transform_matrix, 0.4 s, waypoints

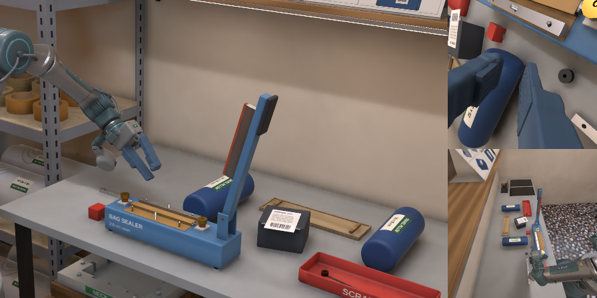R 521 -325 127, -22 -74 -64, 4 65 -76, 22. Base. Camera -1101 -1032 854, 90 28 -34, 31 -95 4
matrix: -0.974 0.041 -0.223 0.521 0.196 0.645 -0.738 -0.325 0.113 -0.763 -0.637 0.127; gripper: 0.022
base: 0.000 0.000 0.000

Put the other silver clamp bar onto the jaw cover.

matrix: -0.617 0.770 -0.159 0.573 0.579 0.309 -0.754 -0.267 -0.532 -0.558 -0.637 0.110
